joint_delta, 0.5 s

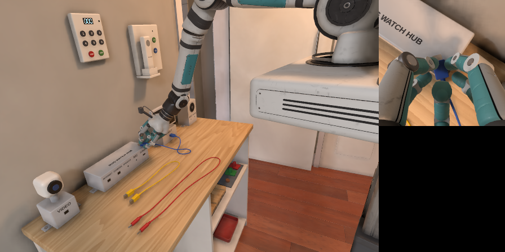R joints 0 69 86 102 31 -1, 724 128 86, 45 50 -74, 7 -84 -53, 28, tips 0 -21 147, 19 -6 147, 14 19 147, 13 -17 94, -22 -8 147. Torso joints 868. Base. Camera -38 570 512, 67 -63 -39, -71 -70 -9

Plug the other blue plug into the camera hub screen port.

R526522461393557536499t500500500i500500500m499499500r500500500l500502500 B500500500
